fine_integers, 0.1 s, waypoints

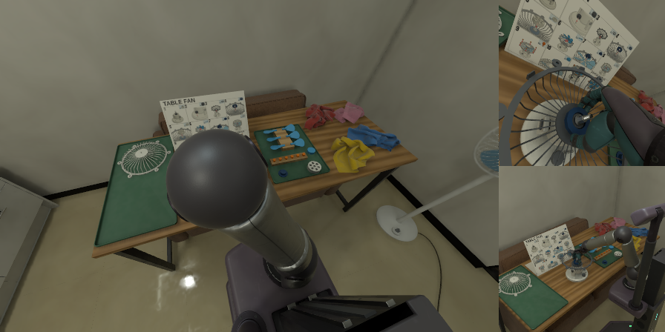R 501 97 140, -1 0 -100, 96 -29 -1, 48, tips 13 15 124, 23 78 125, 6 77 125, -10 42 56, -22 41 51. Base. Camera 12 132 707, 59 -18 -79, -30 -95 0
50063,9683,14032,-25215,-18677,89,4752,1300,1506,12407,2347,7791,12536,577,7725,12492,-990,4181,5627,-2160,4139,5132,0,0,0

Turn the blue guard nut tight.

50204,9816,14003,-28920,-12291,192,3360,1905,3708,12008,2264,6741,12341,548,6805,12305,-990,4281,5527,-2093,4054,5197,-9,-61,2
